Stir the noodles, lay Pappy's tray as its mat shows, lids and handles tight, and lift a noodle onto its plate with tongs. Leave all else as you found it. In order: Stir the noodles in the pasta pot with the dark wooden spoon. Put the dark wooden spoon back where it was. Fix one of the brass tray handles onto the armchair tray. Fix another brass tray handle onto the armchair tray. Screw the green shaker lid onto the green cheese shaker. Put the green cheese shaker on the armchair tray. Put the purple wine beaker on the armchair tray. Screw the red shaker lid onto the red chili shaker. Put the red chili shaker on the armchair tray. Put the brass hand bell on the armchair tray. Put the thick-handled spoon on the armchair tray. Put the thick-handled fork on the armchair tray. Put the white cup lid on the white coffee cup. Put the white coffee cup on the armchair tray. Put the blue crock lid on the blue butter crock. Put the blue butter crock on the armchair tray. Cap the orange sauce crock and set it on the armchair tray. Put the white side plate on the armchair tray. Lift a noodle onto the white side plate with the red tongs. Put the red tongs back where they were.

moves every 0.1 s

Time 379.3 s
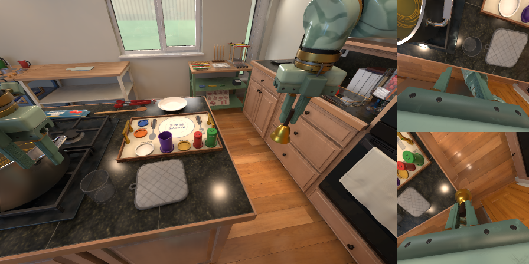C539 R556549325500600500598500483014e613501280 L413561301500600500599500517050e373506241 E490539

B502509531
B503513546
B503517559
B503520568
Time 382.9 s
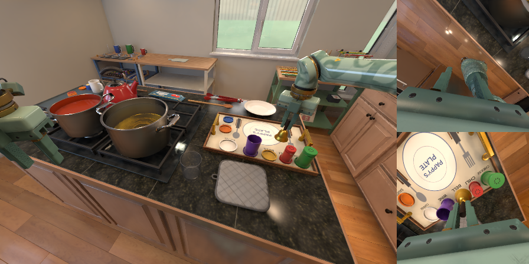C539 R584581362500600500576500435014e609518294 L413561301500600500599500517050e373506240 E490539

hold
hold
R492504495
R484509491
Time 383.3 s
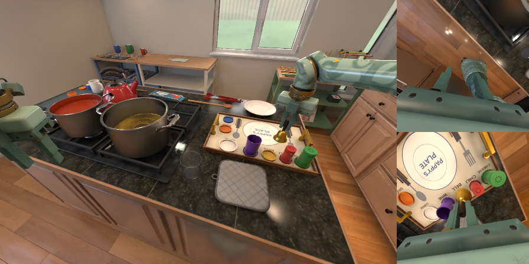C539 R581582360500600500576500435014e609518294 L413561301500600500599500517050e373506240 E490539

R482516491
R485522493
R491528495500500500500
R497530497
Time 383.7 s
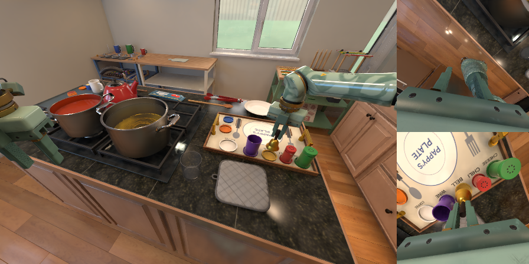C539 R576590358500600500576500435014e609522295 L413561301500600500599500517050e373506240 E490539

R500529499
R500525500
R500519499
R500513499
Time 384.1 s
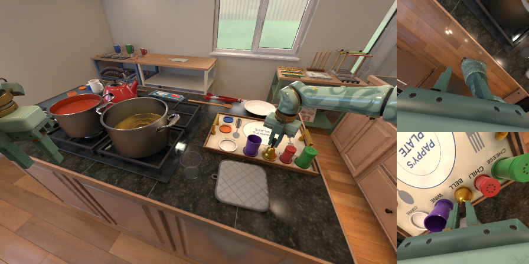C539 R576602358500600500576500435014e609527296 L413561301500600500599500517050e373506240 E490539

R500510499
R500508500
R500504500
hold
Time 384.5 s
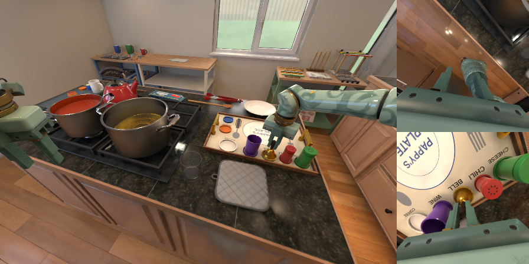C539 R576604358500600500576500435014e608529297 L413561301500600500599500517050e373506241 E490539

hold
R500502500500500500513
hold
hold
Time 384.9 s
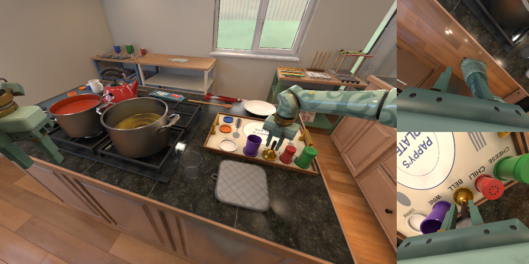C539 R576605358500600500576500435027e608529297 L413561301500600500599500517050e373506240 E490539

hold
R500499499
hold
hold
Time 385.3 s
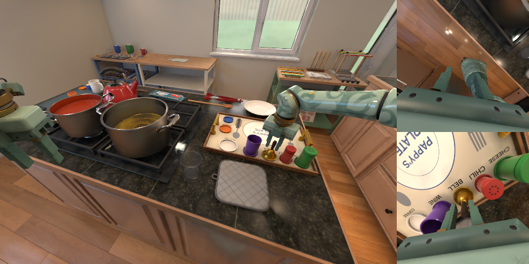C539 R576605358500600500576500435027e608529297 L413561301500600500599500517050e373506240 E490539

hold
R500487500
R500474499
R499460498
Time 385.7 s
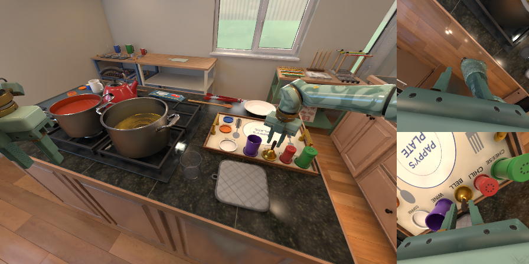C539 R576598358500600500576500435027e609527296 L413561301500600500599500517050e373506240 E490539

R497453496500498500500
R490453487500493500500
R483458476499489500500
R479464468499485500500
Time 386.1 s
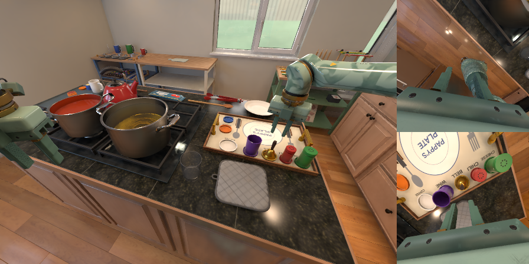C539 R571579351500600500583500444027e611518292 L413561301500600500599500517050e373506240 E490539

R476468464499483500500
R474471462499482500500
R474473462499482500500
R475475464499483501500
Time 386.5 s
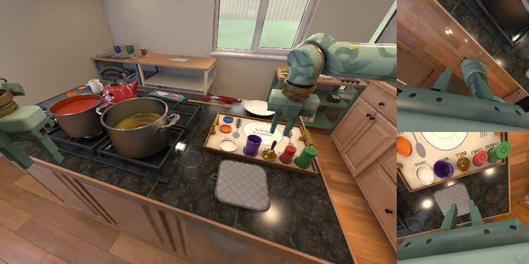C539 R561568336501600501594500467027e614512287 L413561301500600500599500517050e373506240 E490539

R477477467499484501500e500486493
R483482474499488500500
R488488483499492500500
R494495491
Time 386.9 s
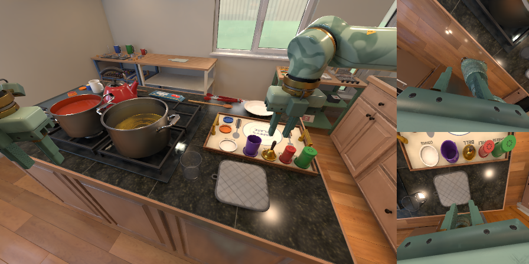C539 R555561327500600500598500482027e614508285 L413562302500600500599500517050e373506241 E490539

R498498497
hold
hold
hold
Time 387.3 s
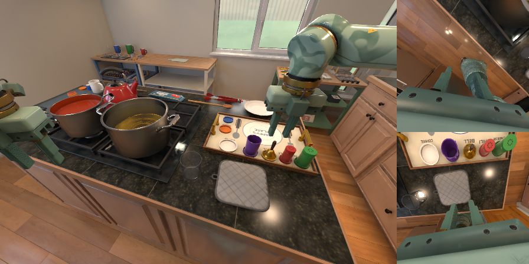C539 R555561326500600500598500482027e614508285 L413561302500600500599500517050e373506241 E490539

B501504498
B502510494
B504518490
B507526486
